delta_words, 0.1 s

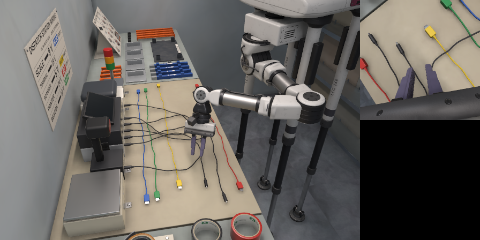R 48 745 844, -13 90 -42, -96 -1 27, 23. Base. Camera 1649, -1 57 82, 100 2 0

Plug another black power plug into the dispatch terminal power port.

R right 23 down 7 near 36 ccw 10 B500500500
